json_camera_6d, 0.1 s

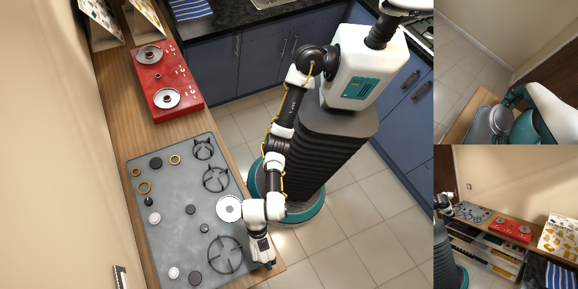R 164 381 921, 1 49 87, 34 82 -46, 50, tips 15 14 124, 24 79 125, 6 78 125, -10 42 57, -22 41 52. Base. Camera 1975, 0 -49 -87
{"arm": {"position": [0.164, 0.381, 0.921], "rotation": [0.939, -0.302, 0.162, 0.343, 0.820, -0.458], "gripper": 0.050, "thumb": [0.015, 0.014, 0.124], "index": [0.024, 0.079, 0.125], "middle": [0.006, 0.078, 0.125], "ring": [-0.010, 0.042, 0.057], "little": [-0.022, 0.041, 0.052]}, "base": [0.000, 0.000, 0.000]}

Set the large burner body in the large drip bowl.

{"arm": {"position": [0.164, 0.362, 0.890], "rotation": [0.898, -0.387, 0.207, 0.439, 0.785, -0.438], "gripper": 0.035, "thumb": [0.016, 0.032, 0.121], "index": [0.023, 0.070, 0.124], "middle": [0.006, 0.070, 0.123], "ring": [-0.011, 0.042, 0.057], "little": [-0.022, 0.042, 0.051]}, "base": [0.000, 0.000, 0.000]}
